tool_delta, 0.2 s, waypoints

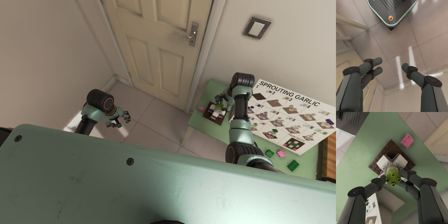R 316 687 369, -1 100 2, -26 -3 96, 21, tips 0 -19 145, 12 21 146, -12 18 145. L -254 664 256, 0 100 0, -86 0 -52, 42, tips 0 30 146, 12 -29 147, -12 -28 146. Base. Camera 1531, 0 90 43, 100 0 0

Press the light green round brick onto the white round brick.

R502501502500500500485t500524490i500478491m500483493 L500500500500500500500t500499500i500500500m500501500 B500500500
